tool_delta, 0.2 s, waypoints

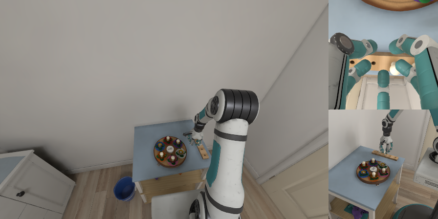R 241 756 518, -1 100 0, 65 0 76, 37, tips 0 -27 147, 25 -8 147, 15 21 147, -15 22 146, -25 -8 146. Base. Camera 873, 0 63 77, 100 0 0

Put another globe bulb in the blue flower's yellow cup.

R488536502500499456500t500500500i500500500m500500500r500500500l500499500
